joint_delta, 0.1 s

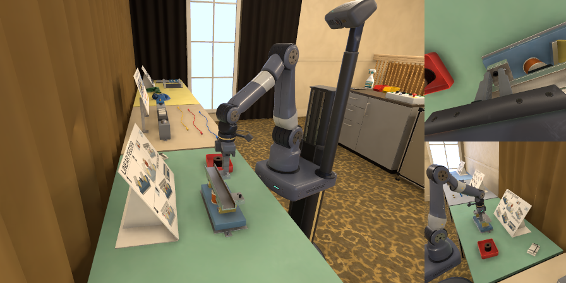R joints -7 20 100 0 60 29, 432 49 121, 1 0 -100, 36 93 0, 15. Torso joints 492. Base. Camera 900 779 586, -45 -81 -38, -88 48 2

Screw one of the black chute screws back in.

R502499500502501218500 B500500500
